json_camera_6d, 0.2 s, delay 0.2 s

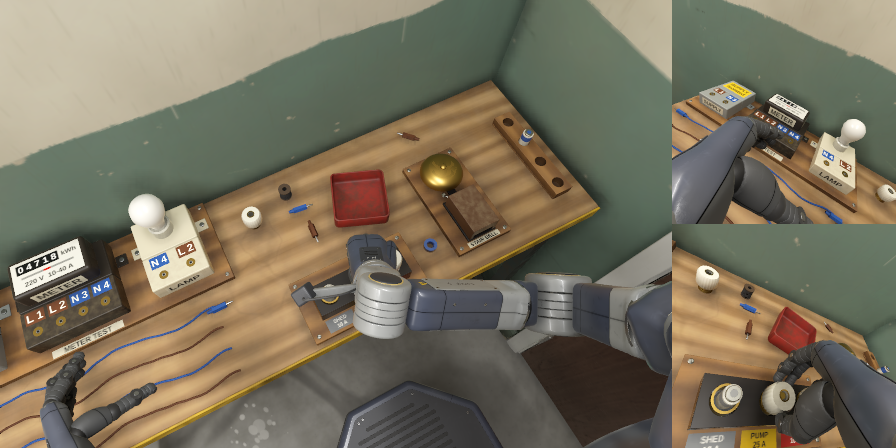R 41 87 816, 1 43 90, -3 -90 43, 31, tips 3 23 123, 26 68 125, 7 72 125, -10 43 56, -22 42 51. L -319 216 662, 29 -45 84, 94 29 -17, 96, tips 15 12 123, 21 -106 124, 4 -106 125, -13 -107 122, -28 -104 102. Base. Camera 854, -2 -43 -90
{"right": {"position": [0.041, 0.087, 0.816], "rotation": [-0.999, 0.037, -0.002, -0.034, -0.903, 0.428], "gripper": 0.031, "thumb": [0.003, 0.023, 0.123], "index": [0.026, 0.068, 0.125], "middle": [0.007, 0.072, 0.125], "ring": [-0.010, 0.043, 0.056], "little": [-0.022, 0.042, 0.051]}, "left": {"position": [-0.319, 0.216, 0.662], "rotation": [0.170, -0.843, -0.510, 0.941, 0.293, -0.171], "gripper": 0.096, "thumb": [0.015, 0.012, 0.123], "index": [0.021, -0.106, 0.124], "middle": [0.004, -0.106, 0.125], "ring": [-0.013, -0.107, 0.122], "little": [-0.028, -0.104, 0.102]}, "base": [0.000, 0.000, 0.000]}

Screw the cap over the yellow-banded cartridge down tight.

{"right": {"position": [0.043, 0.087, 0.816], "rotation": [-0.999, 0.037, 0.007, -0.030, -0.901, 0.432], "gripper": 0.042, "thumb": [0.012, 0.018, 0.124], "index": [0.025, 0.075, 0.125], "middle": [0.006, 0.075, 0.125], "ring": [-0.010, 0.041, 0.062], "little": [-0.021, 0.040, 0.056]}, "left": {"position": [-0.319, 0.216, 0.662], "rotation": [0.171, -0.844, -0.509, 0.941, 0.293, -0.170], "gripper": 0.096, "thumb": [0.015, 0.012, 0.123], "index": [0.021, -0.106, 0.124], "middle": [0.004, -0.106, 0.125], "ring": [-0.013, -0.107, 0.122], "little": [-0.028, -0.104, 0.102]}, "base": [0.000, 0.000, 0.000]}
